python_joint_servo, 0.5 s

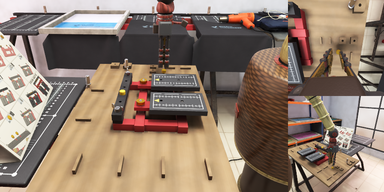R joints 27 16 40 94 0 30 -39, 492 -239 80, 0 0 -100, 20 -98 0, 25. Torso joints 261. Camera 370 729 461, 18 -85 -50, -98 -21 -1
arm.servo_j([0.478, 0.286, 0.692, 1.636, -0.002, 0.523, -0.676])
arm.gripper.move(0.025)
torso.move(0.261)

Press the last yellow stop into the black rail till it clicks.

arm.servo_j([0.501, 0.301, 0.696, 1.626, 0.000, 0.513, -0.675])
arm.gripper.move(0.033)
